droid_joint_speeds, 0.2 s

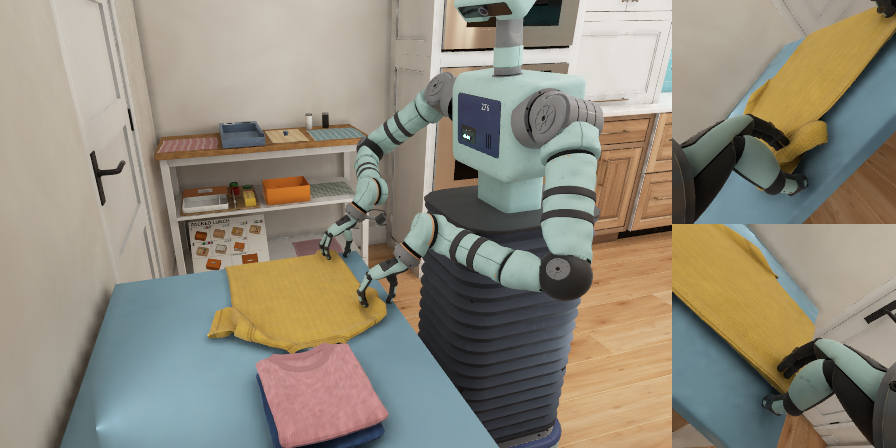R joints 40 43 -69 115 33 -89 108, 421 -119 14, 6 1 -100, 100 3 6, 35, tips 13 15 105, 18 63 106, 3 63 106. L joints 21 40 -52 120 25 -89 91, 395 137 14, 9 -1 -100, -99 5 -9, 45, tips 13 -11 104, 18 -68 105, 3 -68 105. Torso joints 277. Base. Camera 721 993 588, -24 -89 -39, -96 27 -2

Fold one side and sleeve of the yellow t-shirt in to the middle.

[0.01, -0.01, 0.00, -0.01, 0.00, 0.00, 0.00, 0.64, 0.000, 0.023, -0.001, 0.000, -0.025, 0.000, 0.000, -0.025, 0.000, 0.01, -0.01, 0.00, -0.01, 0.00, 0.00, 0.00, 0.52, 0.001, -0.021, -0.001, 0.000, 0.021, 0.000, 0.000, 0.021, 0.000, 0.000, 0.000, 0.000, 0.00]
